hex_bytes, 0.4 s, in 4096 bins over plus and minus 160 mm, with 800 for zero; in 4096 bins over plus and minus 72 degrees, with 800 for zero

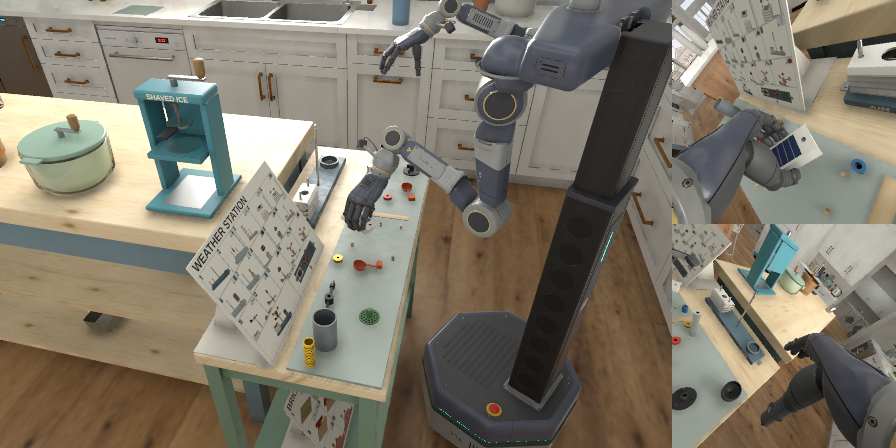R 198 587 1579, -17 98 -3, -97 -17 -19, 96, tips 15 -12 123, 21 106 124, 4 106 125, -13 107 122, -28 104 102. L 48 825 1104, -1 100 -1, 74 1 67, 53, tips 15 -13 124, 21 -80 126, 4 -81 125, -13 -78 121, -28 -78 109. Base. Camera 1705, -1 61 80, 100 2 0

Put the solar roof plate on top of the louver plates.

7FE804803800800800000800800800800800800800800800800800800800800800AF07626238008089D69A0800800800800800800800800800800800800800800800800800800
